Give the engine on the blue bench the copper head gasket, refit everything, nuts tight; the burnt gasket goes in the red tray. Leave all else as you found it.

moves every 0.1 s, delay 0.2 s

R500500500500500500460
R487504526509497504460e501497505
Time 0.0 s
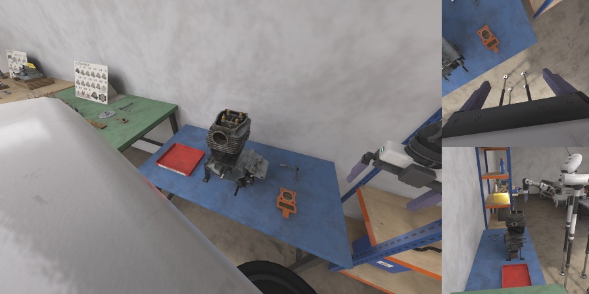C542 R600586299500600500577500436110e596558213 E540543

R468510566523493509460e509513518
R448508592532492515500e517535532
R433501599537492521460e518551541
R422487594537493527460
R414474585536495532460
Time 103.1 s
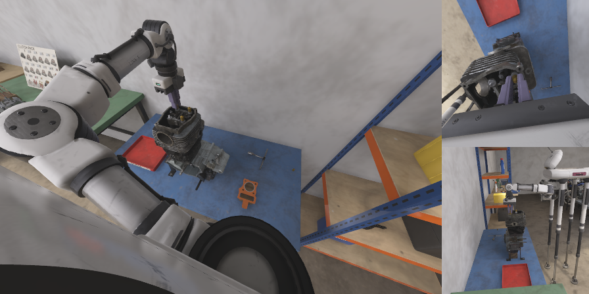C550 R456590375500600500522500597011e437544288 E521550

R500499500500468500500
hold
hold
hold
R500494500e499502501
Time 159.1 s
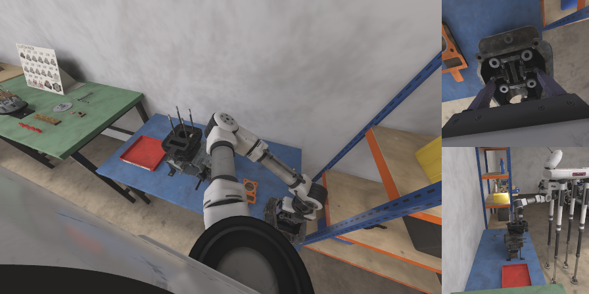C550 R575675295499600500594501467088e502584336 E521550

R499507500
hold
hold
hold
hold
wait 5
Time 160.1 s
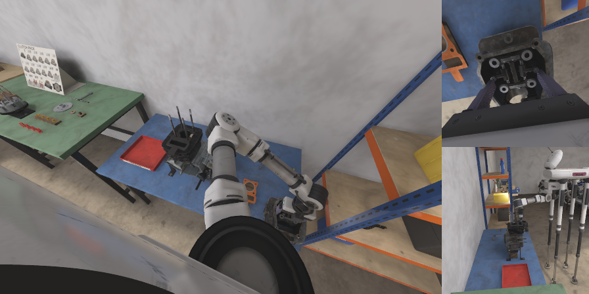C550 R575675295499600500594501467088e503583336 E521550

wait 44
R499506500500500499497
R499504501
R499503500500500499497
R499502500500500499497
hold
R499500500
R499495500
R500490500
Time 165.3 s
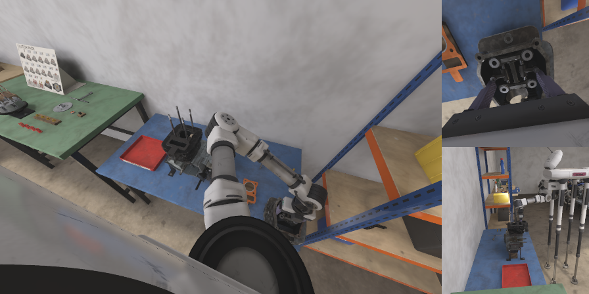C550 R575676295500600500594500467085e502583336 E521550

R500487500
R499485500500500500460
R499476500500500500460e497483500
R500465500500500500471
R499453500
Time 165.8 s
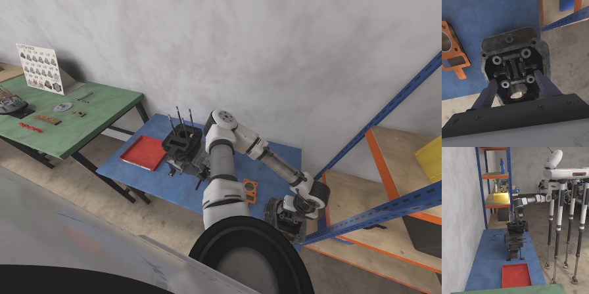C550 R574669295500600500594500467064e500578336 E521550

R495446501e485467496
R483447506e472465491
R469453511e453470486
R456463515499500501500e438479480
R448473517e431484472
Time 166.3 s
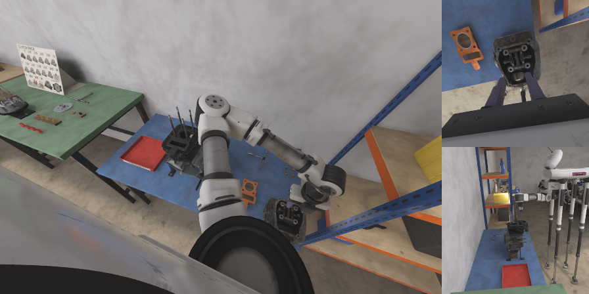C550 R570643297501600501594500467042e487562332 E521550

R445479518e428489464
R444480519e430492456
R444480519e435496450
R444480519e441500445
R444480518e447501441
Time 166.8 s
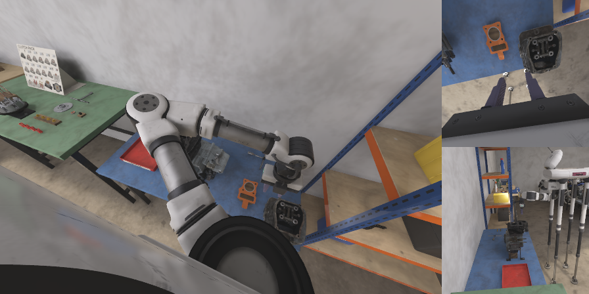C550 R542629306501600500594499466042e450557311 E521550

R444480518e455503440
R445480519e463505442
R445481519e471506445
R444481520
R444482520
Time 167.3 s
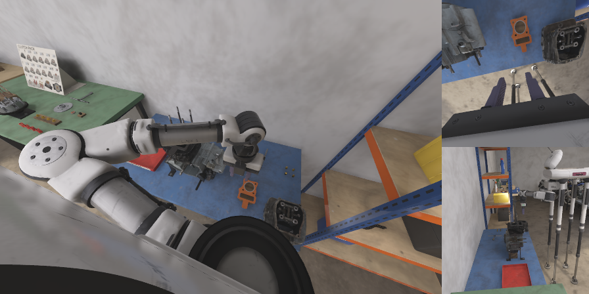C550 R512618315501600500594499466042e427559279 E521550

R444485521e489508464
R444488523e492506470
R443490524e495504476
R443492525e497503483
R443495525499500501500
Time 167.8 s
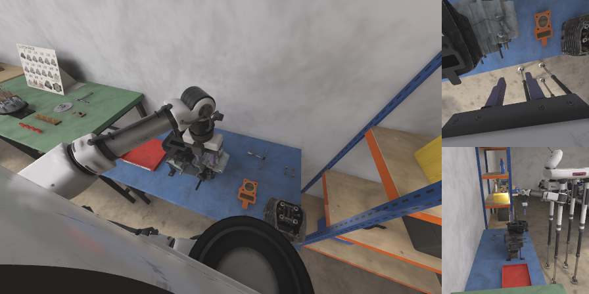C550 R482610326502600500594499466042e420563260 E521550

R444498525
R451504522e499505498
R461511518
R477518511
R492521506
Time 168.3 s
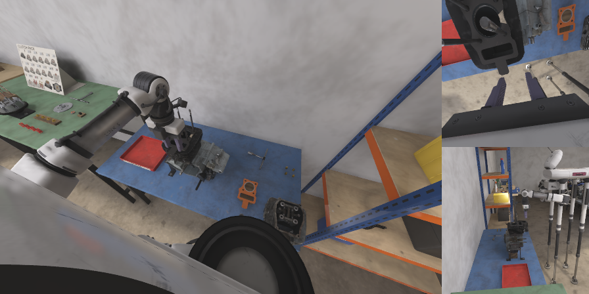C550 R454609337501600499594498466042e420566256 E521550

R499515502
hold
hold
hold
hold
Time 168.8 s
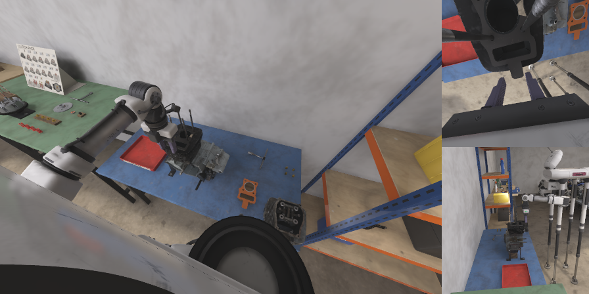C550 R450615339501600500594499466042e419570256 E521550

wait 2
R501506500
R501512500
R501515499501499500500
R501513499501499501500
R501508499
hold
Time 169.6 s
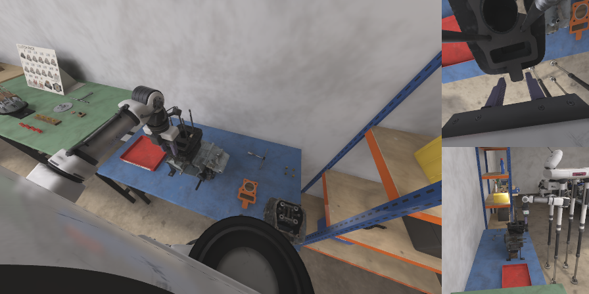C550 R450620339501600500594500467042e419573256 E521550

hold
R500500500500500500460
R500500500500500500460
R500500500500500500460
R500500500500500500467
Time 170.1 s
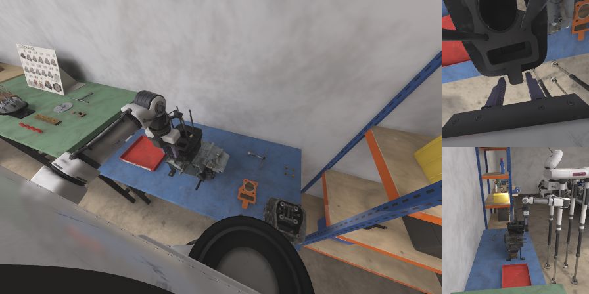C550 R450622339500600500594500467034e419573256 E521550

hold
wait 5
R500495501e500493499
R500489501
R500483500
R500478500
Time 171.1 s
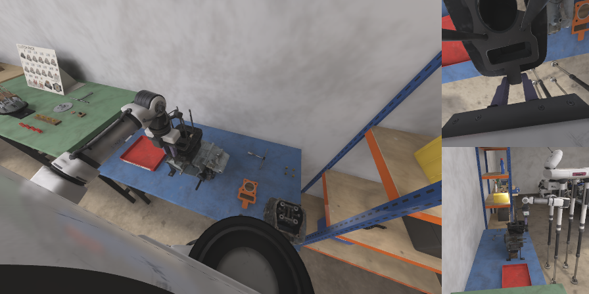C550 R450620339500600500594500467027e419571256 E521550

R500471500
R500466500e503479501
R500463500e506465499
R500462500e507464498
R500462500e506475500
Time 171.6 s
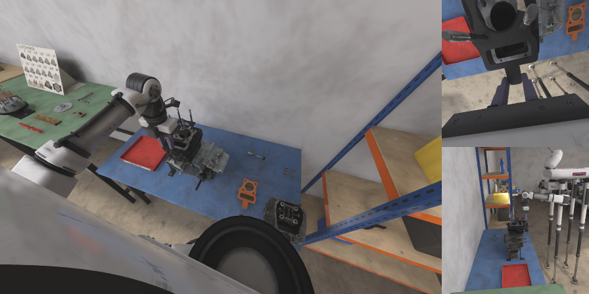C550 R450606339500600500594500467027e421560256 E521550

R500465500e505482501
R500472500e505485502
R500479500
R500488500
hold
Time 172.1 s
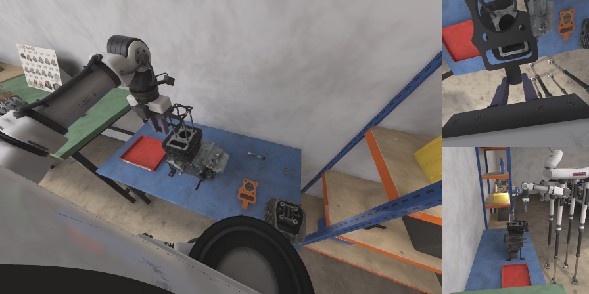C550 R450588339500600500594500467027e423550257 E521550

hold
hold
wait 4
B500501500
B499506500
B498513501
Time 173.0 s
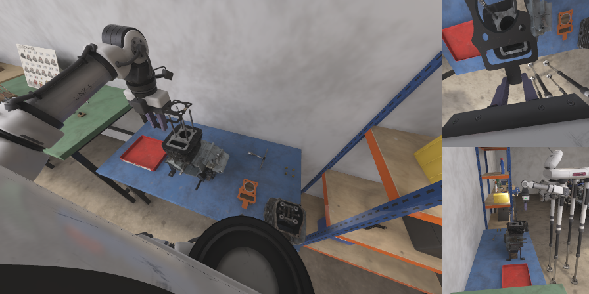C550 R450586339500600500594500467027e423550257 E521550

B497519501
B496525501
B494530501
B494535502
B494538502
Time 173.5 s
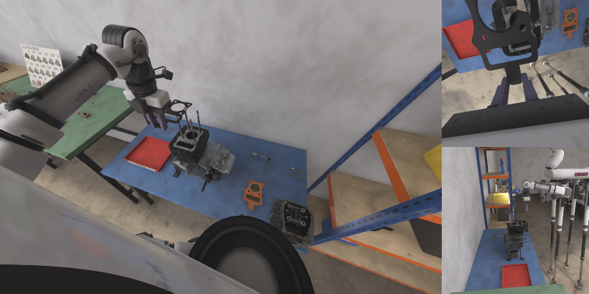C550 R450586339500600500594500467027e423550257 E521550

B493540502
B493540502
B493541502
B493540502
B493538502
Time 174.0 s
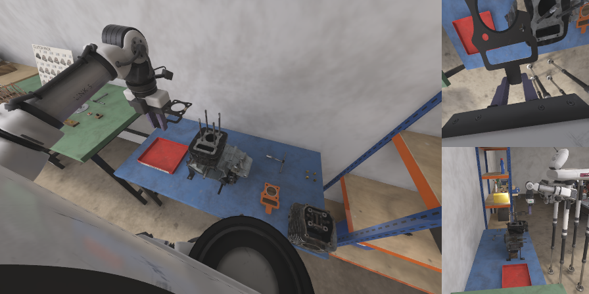C550 R450586339500600500594500467027e423550257 E521550

B494534502
B495530501
B496525501
B497519501
B498513501
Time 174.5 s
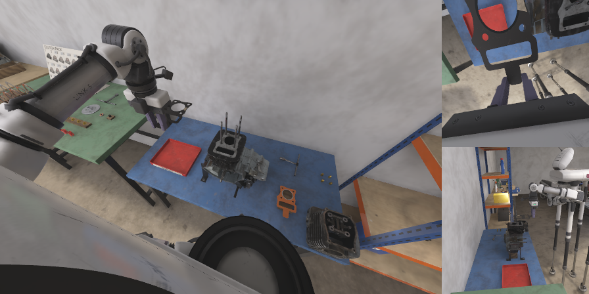C550 R450586339500600500594500467027e424550257 E521550

B499507500
hold
hold
hold
hold
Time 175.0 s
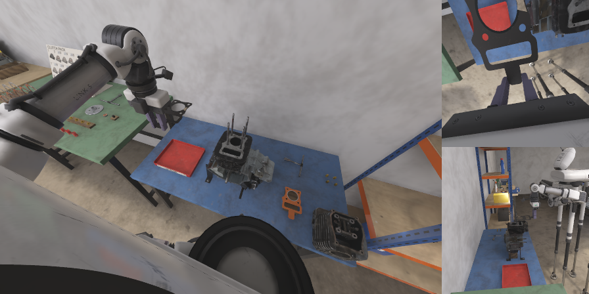C550 R450586339500600500594500467027e423550257 E521550

hold
hold
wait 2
R497510505
R494521510
R491533516499501500500
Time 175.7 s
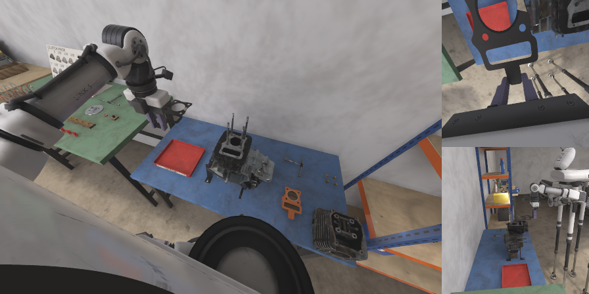C550 R450586339500600500594500467027e423551257 E521550

R489541520e497519513
R487548522e498520515
R486550524500500501500e499522518
R486552525500501501500e500525520
R486552525500501500500e501526520
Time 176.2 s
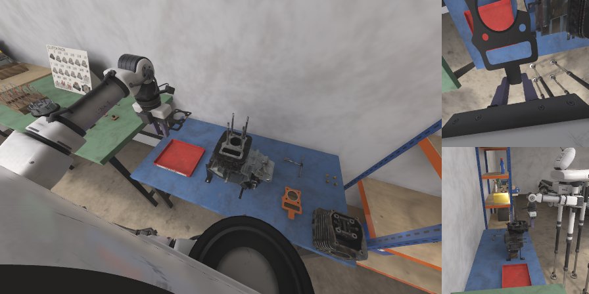C550 R444607349500600498594500466027e422561265 E521550

R486552524500501500500e502527519
R486552524500501501500e504527521
R486552525e506526522
R486552525500500501500
R486553523499500500500
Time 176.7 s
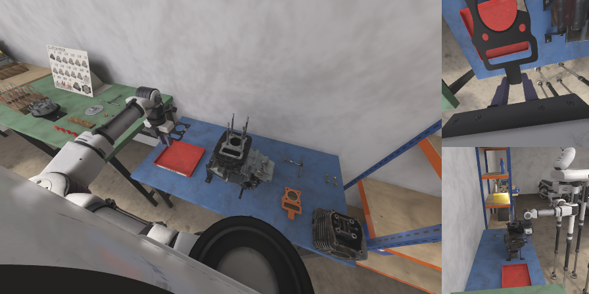C550 R437636362499600497594500465027e424576277 E521550

R488553520e511528522
R490553516500501501500e511525518
R492551513e511525515
R495550509e511527513
R497550506e510525509
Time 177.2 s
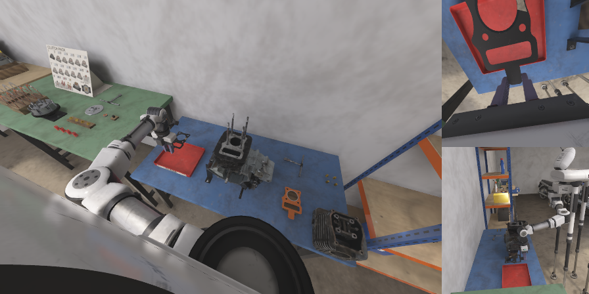C550 R430665372498600494593499464027e430591288 E521550

R498549503e510524507
R499545501e510524506
R500537500e509520505
R500528500e507515504
R500518500
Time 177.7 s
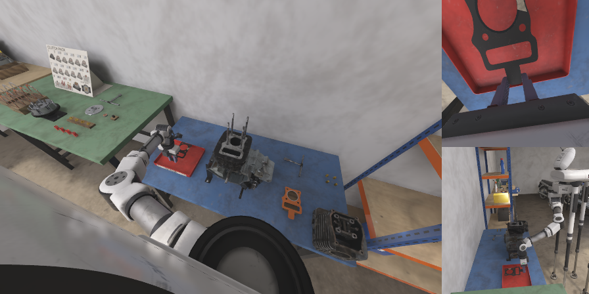C550 R429690374498600495593500464027e436603293 E521550

R500511500
R500508500
R500508500
R500505500
hold
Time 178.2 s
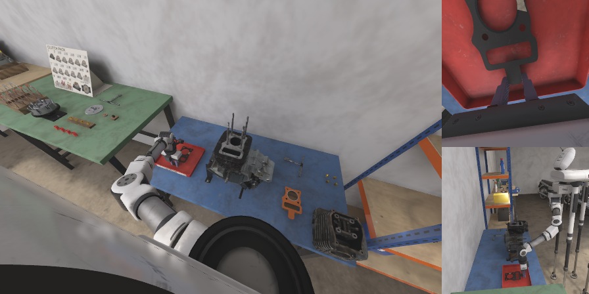C550 R429699374498600495593500464027e438607294 E521550

hold
R500500500500500500515
hold
hold
hold
hold
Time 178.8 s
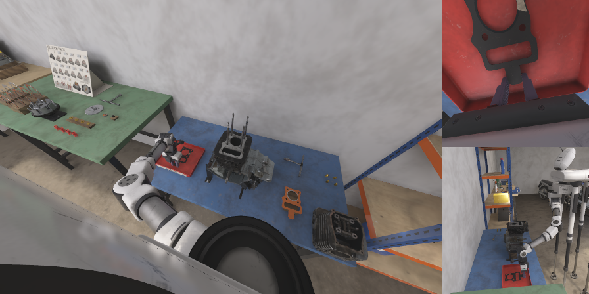C550 R429699374498600495593500464041e438607294 E521550

hold
R500493500
R500479501501500499500
R500464501503500499500
R500455501503500499500e485476487
R500447501502500499500e486471490
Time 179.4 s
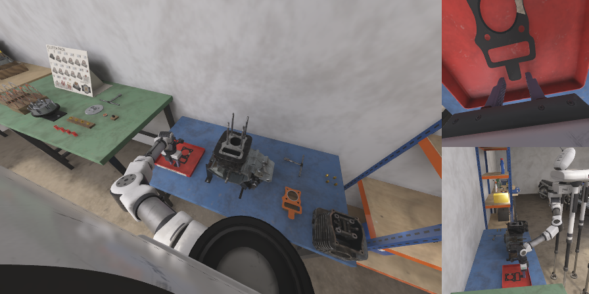C550 R429693374499600496593500464042e435604291 E521550

R500441500501500499500e487468491
R502437500e490469493
R505435500e493469494
R511437499e495469497
R517439497e496467497
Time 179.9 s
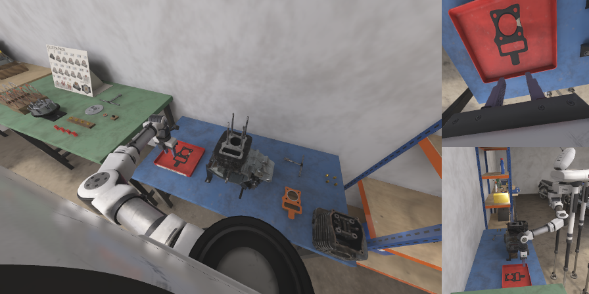C550 R430663375500600500593500464042e428588286 E521550

R523440496e498469497
R528440496e501469501
R530442496e503470502
R530443496e505471504
R531443496e506471503
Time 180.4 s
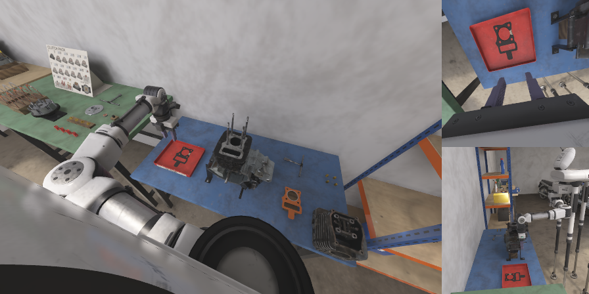C550 R441630373499600500593500464042e428570285 E521550

R531443496e508471505
R532443495e510471506
R534445493500499500500e511471506
R538450489e511473504
R543457484e511474503
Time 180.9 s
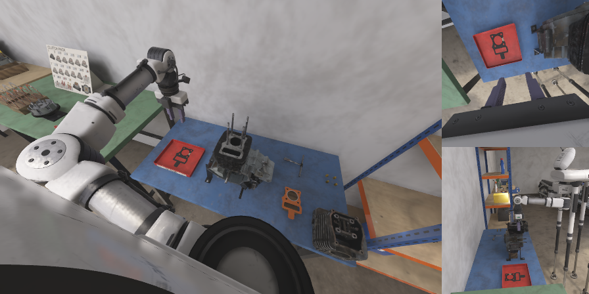C550 R458599371500600500593500464042e432554288 E521550

R549466479e509479501
R553475474e508483501
R555485470e507486501
R555493467e507488502
R556498466e508489504
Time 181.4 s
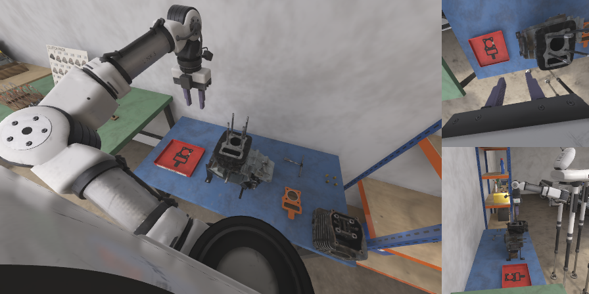C550 R483579360499600500594501465042e437543288 E521550

R556499466e509500514
R556499466e512502519
R556499466e516494518
R556499467500500499500e521487517
R555498467e524496525
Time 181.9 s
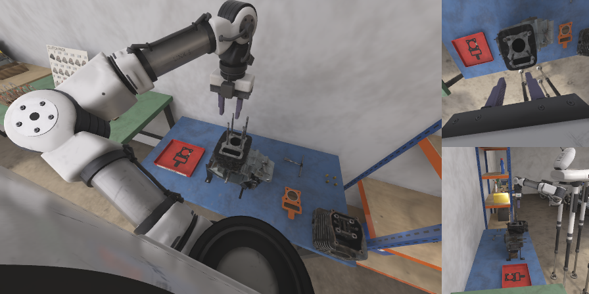C550 R514578342499600500594501465042e443539295 E521550

R548499471e524501527
R536500478e520497518
R522500487e513494508
R510499494
hold
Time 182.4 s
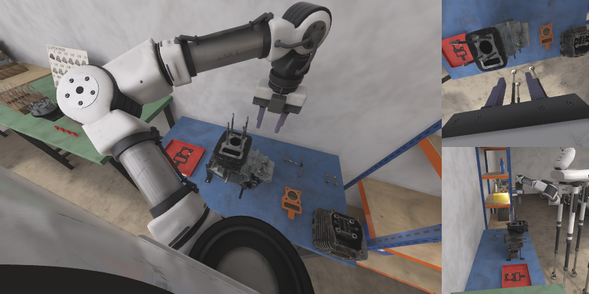C550 R538577328499600500594501465042e455536304 E521550

hold
hold
B500498500
B500494500
B500487500
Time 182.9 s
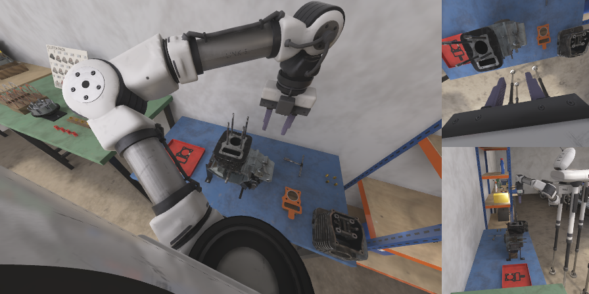C550 R539577327500600500594500465042e455536305 E521550

B500481500
B499475500
B499469500
B499465500
B499462499
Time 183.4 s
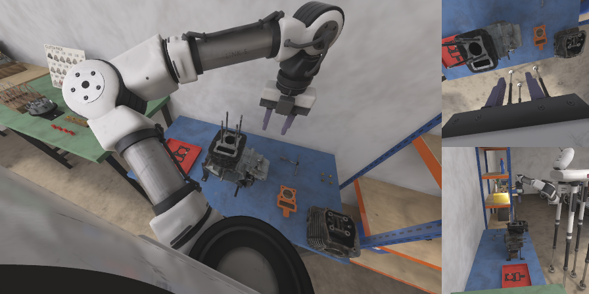C550 R539577327500600500594500465042e457536304 E521550

B499460499
B500459500
B500460500
B499461500
B499463500
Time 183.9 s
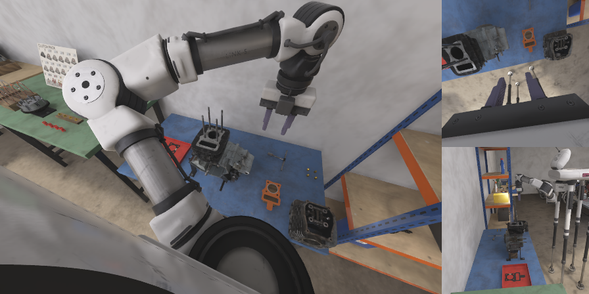C550 R539577327500600500594500465042e457536304 E521550

B499466500
B499471500
B500476500
B500482500
B500489500
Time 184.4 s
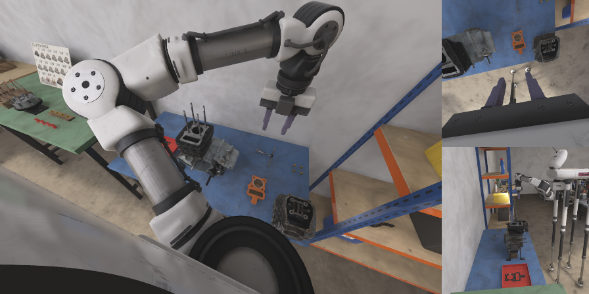C550 R539577327500600500594500465042e456536305 E521550

B500495500
hold
hold
hold
hold
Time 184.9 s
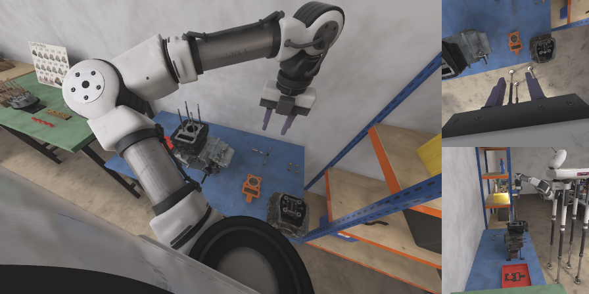C550 R539577327500600500594500465042e455536305 E521550

hold
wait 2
R500514499
R500530498
R499546497
R499556496e492535513
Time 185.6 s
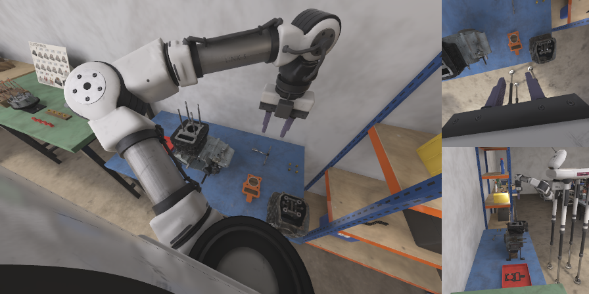C550 R539583327500600500594500465042e454539306 E521550

R499561495e492541514
R500562495e493534510
R499562494e495528507
R499562494e498527507
R499562495e497527506
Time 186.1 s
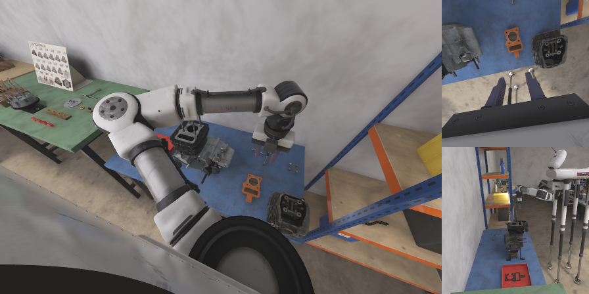C550 R539615324499600499594500465042e451556312 E521550

R499561495
R500561495
R500562495
R499562495
R499561495501500499500
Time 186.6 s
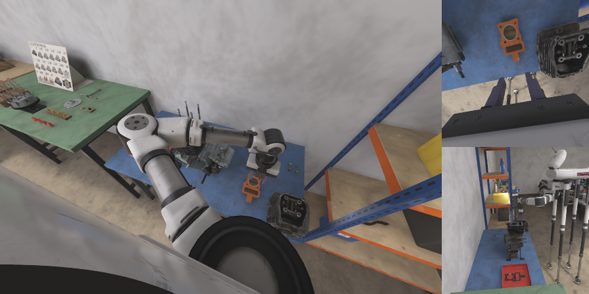C550 R539649321499600499594500465042e451573316 E521550

R499558495e506528503
R499554496
R499543498
R500530499
R500515500
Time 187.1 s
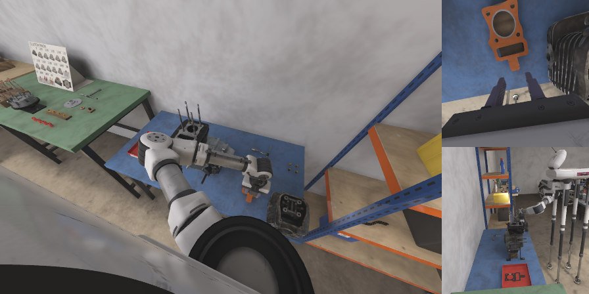C550 R538679319500600500594500465042e454590317 E521550

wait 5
R500500500
hold
hold
R499510500
R497520499
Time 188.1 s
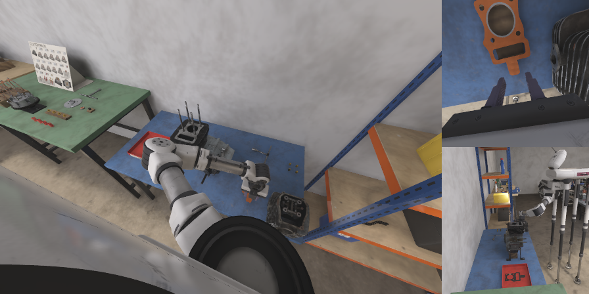C550 R538683319500600500594500465042e454592317 E521550

R497524499
R498522499e504510500
R499518500
R499514500
R499508500
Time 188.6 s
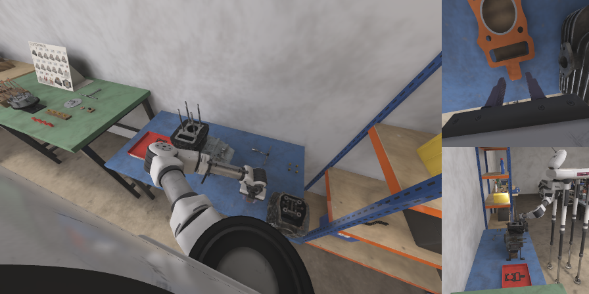C550 R537693318500600500594500465042e456598316 E521550

R500503499500501500500
hold
R500500500500500500460
R500500500500500500460
R500500500500500500460
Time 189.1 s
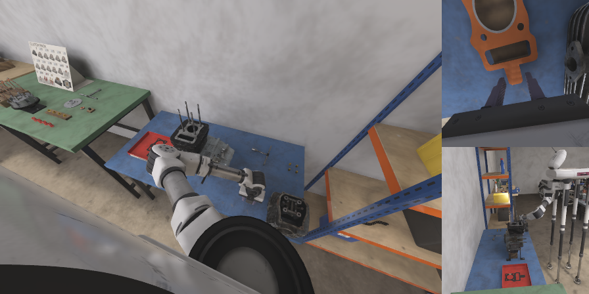C550 R537696318500600500593500464042e456599316 E521550

R500500500500500500466
hold
hold
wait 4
R500495500
R500490500
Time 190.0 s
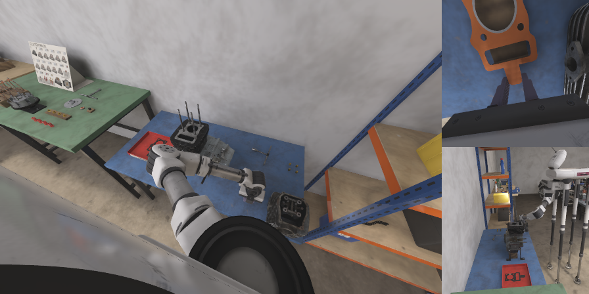C550 R537696318500600500593500464027e456599316 E521550

R500488500
R500487500
R500482500
R500474500
R501465501e498478502
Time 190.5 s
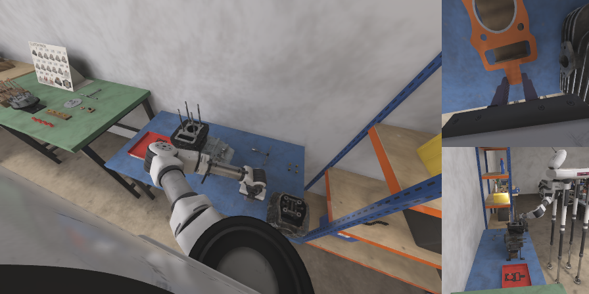C550 R537689318500600500593500464027e454596316 E521550

R500459500e496473501
R498453500
R495449501
R490448503
R484449504e483466483
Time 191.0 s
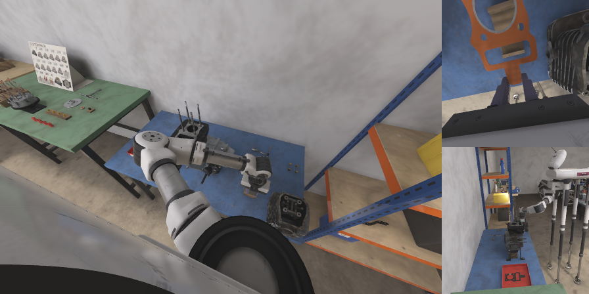C550 R536666319500600500593500464027e450581315 E521550

R479451505e479465477
R475453506
R473454507
R471455507500499501500
R470456508
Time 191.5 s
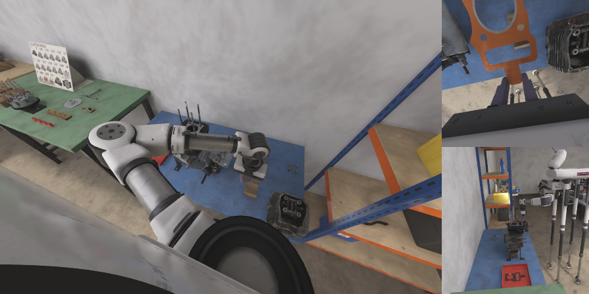C550 R525640321500600500593500464027e439565301 E521550

R470456508
R470456508499500500500e486482467
R470456508e488483468
R470456508e491486471
R470456508
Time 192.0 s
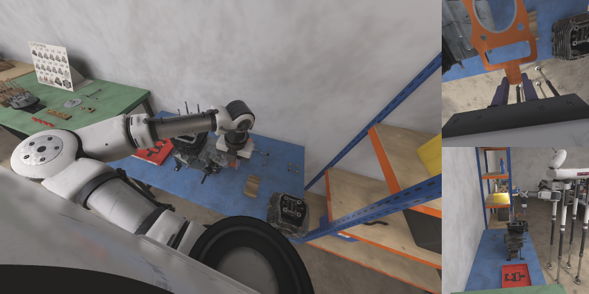C550 R509615325500600500594500465027e430555283 E521550

R469456508
R468458509
R465461510e497491480
R461466510500499501500e497492481
R456474511e495499482
